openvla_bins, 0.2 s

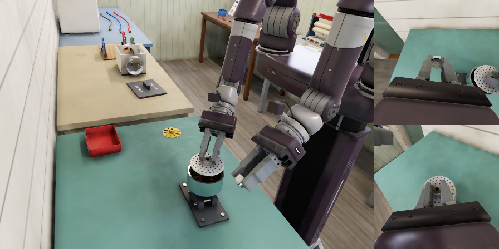R 56 85 735, -30 88 -37, -94 -22 24, 23. L 116 111 569, -72 68 -9, -37 -28 88, 27. Base. Camera 620, 6 -85 -52

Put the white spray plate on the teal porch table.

122 109 124 128 128 128 0 128 128 128 128 128 128 2 128 128 128
